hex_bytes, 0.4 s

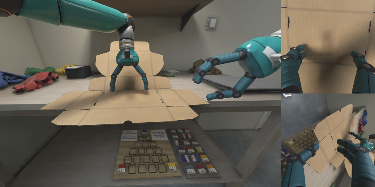R 181 87 249, -71 67 21, -64 -74 18, 46, tips 0 -32 146, 12 31 147, -12 31 147. L -47 133 376, 4 97 -23, -100 3 -7, 123, tips 0 71 146, 12 -70 146, -12 -70 146. Base. Camera 964, 0 39 92, 100 0 0

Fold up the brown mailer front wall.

AAB788A4D6AE786995A058008008008008008008008008007B280188281090780905E800800800800800800800800800800800800
